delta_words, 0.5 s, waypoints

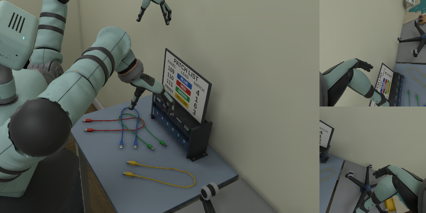R 14 515 664, 0 100 0, 100 0 -4, 81, tips 13 -10 103, 18 89 104, 3 90 105. L 10 429 1047, 0 100 0, -100 0 5, 81, tips 13 10 103, 19 -89 104, 4 -90 105. Base. Camera 1824, 5 61 79, 100 -8 0

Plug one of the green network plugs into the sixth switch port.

R up 1 tipaway 0 L right 1 down 24 tipaway 1 cw 5 close 13t500489501i501514501m501512500 B500500500
